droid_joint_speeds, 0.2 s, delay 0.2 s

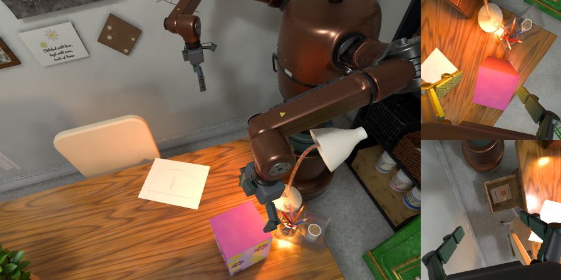R joints 107 47 -92 82 -70 82 -126, 586 -61 1011, 0 0 -100, 0 100 0, 138. L joints -39 132 29 82 131 -68 9, 558 605 1040, 12 -4 -99, -15 99 -5, 138. Torso joints 352. Camera 679 897 1754, -6 -63 -78, -97 23 -11

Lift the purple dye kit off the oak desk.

[0.00, 0.00, 0.00, 0.00, 0.00, 0.00, 0.00, 0.00, 0.00, -0.02, -0.03, 0.05, -0.07, 0.10, 0.04, 0.00, 0.000]
